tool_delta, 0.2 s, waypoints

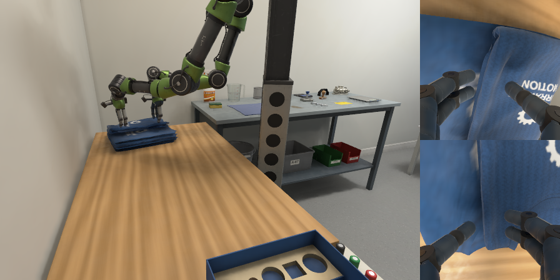R -300 362 1316, -13 98 16, -47 -20 86, 35, tips 0 -27 145, 12 26 146, -12 26 146. L -474 361 1236, -6 98 18, -53 -18 83, 36, tips 0 27 145, 12 -26 147, -12 -26 147. Base. Camera 1284, 0 35 94, 100 0 0

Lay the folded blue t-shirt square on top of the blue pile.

R500500500500500500501t500499500i500500500m500500500 L500500501500500500499t500499501i500501500m500500500 B500500500
